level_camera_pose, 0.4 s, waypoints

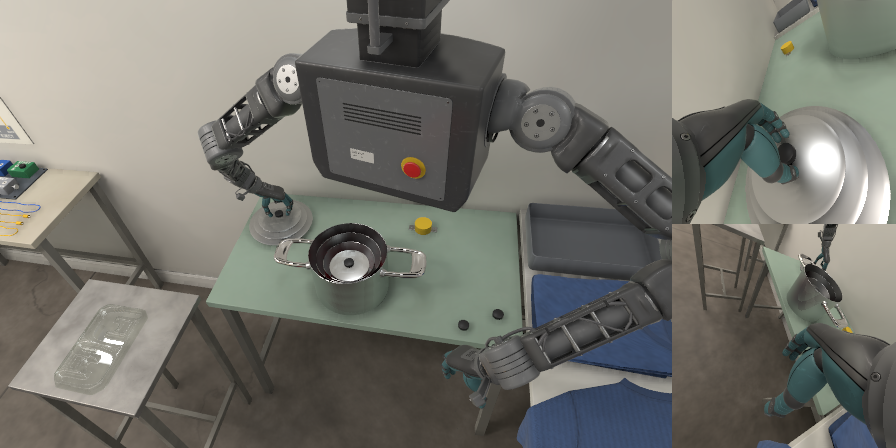R 175 957 417, 10 99 -14, -54 17 82, 79, tips 15 0 124, 21 93 125, 4 94 126, -12 94 122. L -337 1114 1181, 1 100 -2, -99 0 -15, 48, tips 15 -15 124, 24 -78 125, 6 -78 126, -10 -41 65. Base. Camera 1171, -8 71 70, 99 11 0
R544739354510599486446517582079t500500500i500500500m500500500r500500500 L416779545501600498401500485048t500500500i500500500m500500500r500500500 B500500500

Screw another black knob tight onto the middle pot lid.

R544739354509599486446517582079 L416778545501600499461500408047m500499500
